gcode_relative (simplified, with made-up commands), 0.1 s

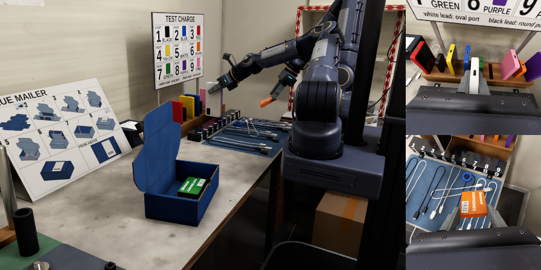R 357 -343 146, 48 23 -85, 43 -90 0, 60. L 575 -144 175, 82 3 -58, 3 -100 0, 14. Base. Camera -110 1140 469, 47 -82 -33, -87 -50 1

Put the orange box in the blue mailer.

T1 G91 G1 X0.0 Y0.0 Z0.0 A0.0 B0.0 C0.0 S50.2
T2 G91 G1 X5.2 Y-18.2 Z-0.1 A0.0 B0.0 C0.0 S0.0
